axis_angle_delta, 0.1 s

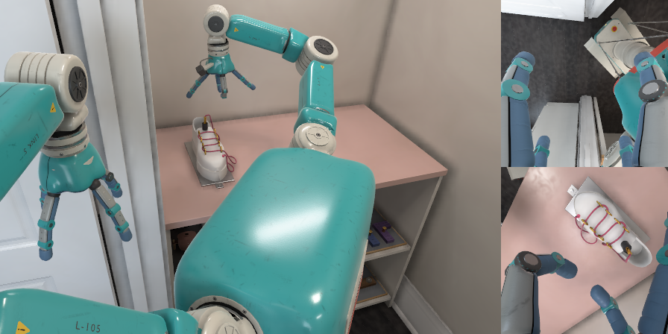R 384 -470 267, -6 -5 -100, 61 -80 0, 25, tips 0 -19 111, 96 0 108, 0 19 111, -95 0 110. L 282 190 353, -1 0 -100, 0 -100 0, 126, tips 0 73 123, 73 0 123, 0 -73 123, -73 0 123. Base. Camera -97 507 761, 30 -77 -57, -92 -39 5

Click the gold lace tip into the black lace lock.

done
